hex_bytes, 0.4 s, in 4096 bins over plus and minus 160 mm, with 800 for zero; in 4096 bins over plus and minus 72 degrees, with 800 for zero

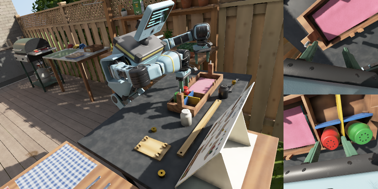R 186 527 1011, 0 100 0, -62 0 -78, 57. L 365 456 1236, 0 100 1, -99 0 -10, 70. Base. Camera 1425, -8 47 88, 99 17 0

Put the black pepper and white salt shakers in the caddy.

80C80C7228008008007A38657C67FE7F48117E35DD800800800
